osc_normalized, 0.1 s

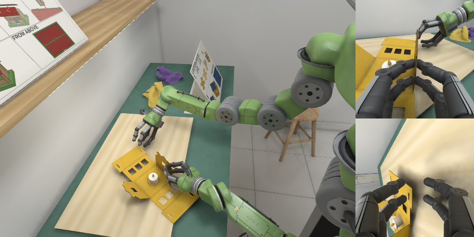R 719 -206 54, 41 68 -61, -17 -60 -78, 32, tips 18 -24 147, 18 24 147, -18 24 147, -18 -24 147. L 537 -59 67, 81 -52 -27, -52 -85 8, 0, tips 19 7 146, 18 -5 146, -18 -7 146, -18 5 146. Base. Camera 330 525 816, 21 -76 -62, -97 -22 -5

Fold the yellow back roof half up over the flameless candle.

[0.039, 0.055, -0.002, 0.000, 0.000, 0.000, 0.49, 0.000, 0.000, 0.000, 0.000, 0.000, 0.000, 0.000, 0.000, 0.000, 0.000, 0.000, 0.000, 0.000, 0.000, 0.000, 0.000, 0.000, 0.000, 1.00, 0.000, 0.000, 0.000, 0.000, 0.000, 0.000, 0.000, 0.000, 0.000, 0.000, 0.000, 0.000, 0.000, 0.000, 0.000]
